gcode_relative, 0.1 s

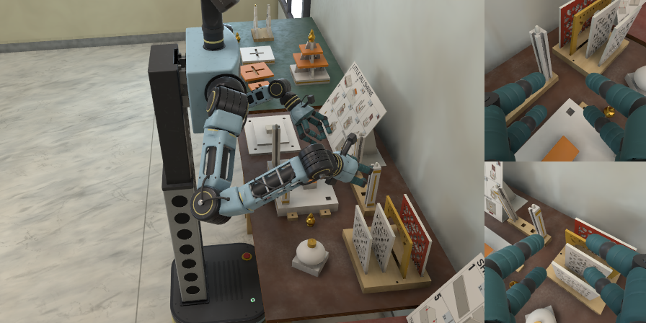R 411 -384 367, 67 48 -57, 58 -82 0, 38, tips 19 -27 131, 19 27 131, -19 27 131, -19 -27 131. L 394 -48 247, 56 -62 -55, -74 -67 1, 36, tips 19 26 131, 19 -26 131, -19 -27 131, -19 27 131. Base. Camera 24 -1365 1198, 6 79 -62, 99 -10 -3

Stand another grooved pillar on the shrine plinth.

T1 G91 G1 X0.0 Y0.0 Z0.0 A0.0 B0.0 C0.0 S37.5
T2 G91 G1 X9.5 Y8.0 Z-4.8 A-0.1 B0.1 C3.9 S37.1
